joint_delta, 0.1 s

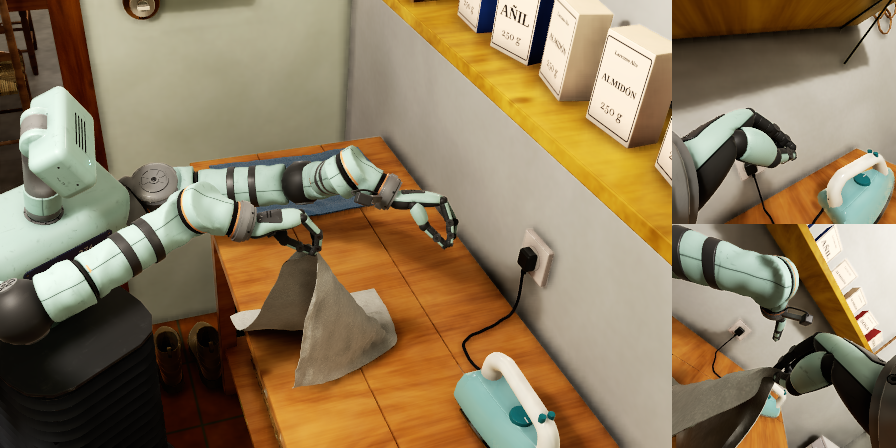R joints 128 29 -70 79 79 -55 65, 565 204 1168, 38 38 -84, 56 62 54, 0, tips 13 39 102, 18 48 105, 3 44 103. L joints 88 67 -30 84 61 -93 109, 719 377 1167, 68 -11 -72, -54 -74 -40, 0, tips 12 -37 104, 18 -44 105, 4 -43 105. Torso joints 145. Camera 1198 -520 1924, -50 63 -59, 76 64 4

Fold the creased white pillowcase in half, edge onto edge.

R491504498501493504498501t502512495i499489496m500499499 L501503501503521474504501t500503500i501497501m500495501
